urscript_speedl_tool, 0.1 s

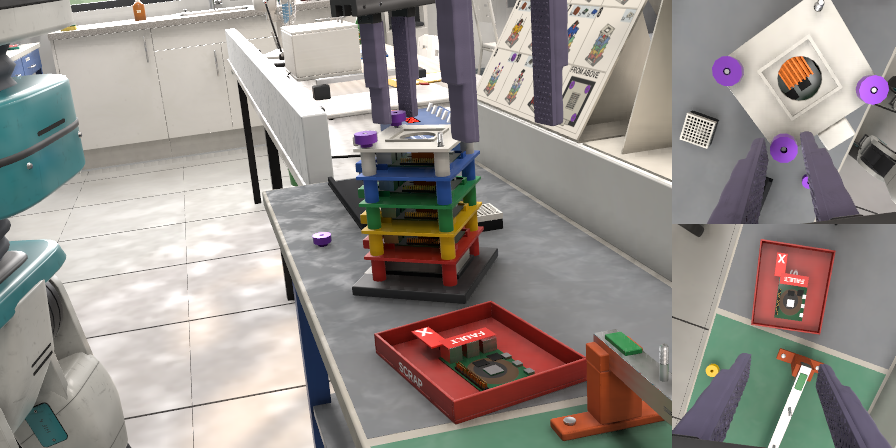R 118 130 631, 0 100 0, 92 0 38, 64. L 52 184 999, 0 100 0, -77 0 -64, 33. Base. Camera 379, -3 30 95, 99 11 0

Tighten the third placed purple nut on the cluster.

speedl(in_tool([0.000, 0.000, 0.000, 0.00, 0.00, 0.00]), a=5) # right
rq_move(128) # right
speedl(in_tool([0.009, -0.001, 0.010, 0.00, 0.00, -1.57]), a=5) # left
rq_move(190) # left
set_base([0.000, 0.000, 0.00])
